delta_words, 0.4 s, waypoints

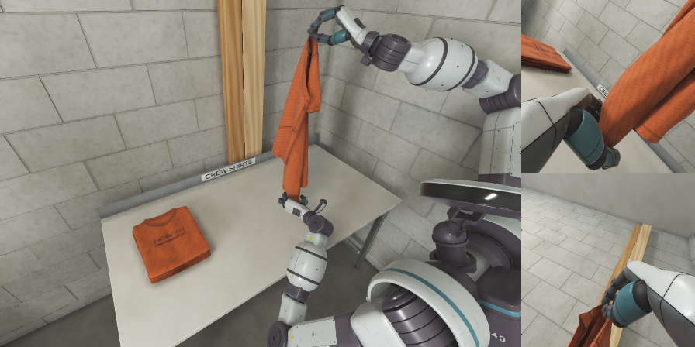R 186 117 927, -72 37 58, -28 -93 23, 0, tips 23 54 151, 31 70 154, 6 67 153. L 191 838 894, 15 31 94, 99 0 -16, 56, tips 21 -19 153, 30 -96 155, 6 -96 154. Base. Camera 1004, 1 61 79, 100 -2 0

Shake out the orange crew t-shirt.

R up 1t501517493i498486494m500495498 L right 0 close 10t500497500i500505500m500503500 B500500500
